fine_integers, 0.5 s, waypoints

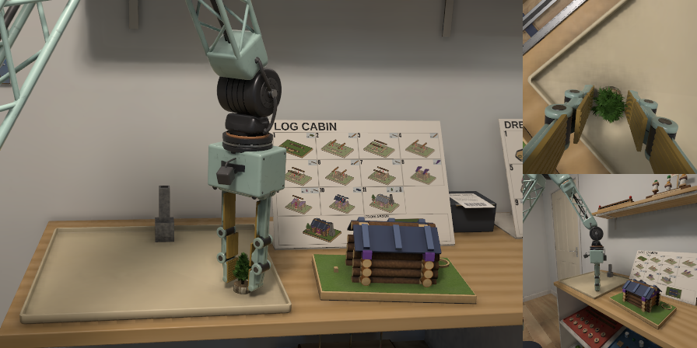R 486 -459 863, 0 1 -100, 72 69 1, 46. Base. Camera -664 -278 1355, 95 -17 -25, -17 -98 3
48586,-45905,86338,-12308,-28898,-97,4630,0,0,0

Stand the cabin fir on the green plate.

48564,-45874,85570,-12316,-28940,-64,3029,1,-3,1
